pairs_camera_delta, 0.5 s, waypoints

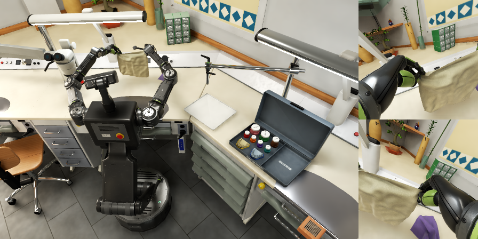R -265 -518 1903, -22 36 91, 5 -93 38, 0, tips 13 62 116, 20 51 124, 5 40 118, -10 43 56, -22 42 51. L -486 -525 1922, 51 32 80, -4 94 -35, 0, tips 18 -54 119, 31 -56 126, 5 -43 120, -10 -43 56, -22 -42 51. Base. Camera 1235, -6 -70 -71

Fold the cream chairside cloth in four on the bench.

R: position x=+3 y=-1 z=-1 rotation rx=+0.1 ry=+0.0 rz=+0.2 thumb thumb_x=+7 thumb_y=+11 thumb_z=-8 index index_x=-1 index_y=-16 index_z=-7 middle middle_x=+0 middle_y=-3 middle_z=-1 ring ring_x=+0 ring_y=-1 ring_z=+0 little little_x=+0 little_y=+0 little_z=+0 | L: position x=-1 y=+2 z=+1 rotation rx=-0.3 ry=-0.4 rz=+0.1 thumb thumb_x=+1 thumb_y=-20 thumb_z=-13 index index_x=-11 index_y=+19 index_z=-9 middle middle_x=+0 middle_y=+7 middle_z=-5 ring ring_x=+0 ring_y=+0 ring_z=+0 little little_x=+1 little_y=+1 little_z=+0 | base forward=+0 left=+0 turn_left=+0.0
